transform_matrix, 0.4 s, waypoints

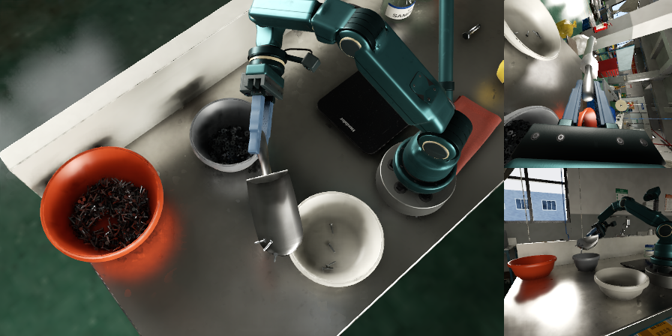R 309 40 186, 2 96 -27, 39 24 89, 20. Camera 263 419 936, 7 -41 -91, -100 -9 -3
matrix: -0.922 0.386 0.025 0.309 0.128 0.244 0.961 0.040 0.365 0.890 -0.274 0.186; gripper: 0.020

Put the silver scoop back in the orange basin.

matrix: -0.757 0.438 0.485 0.437 0.518 -0.051 0.854 0.024 0.399 0.897 -0.189 0.182; gripper: 0.000
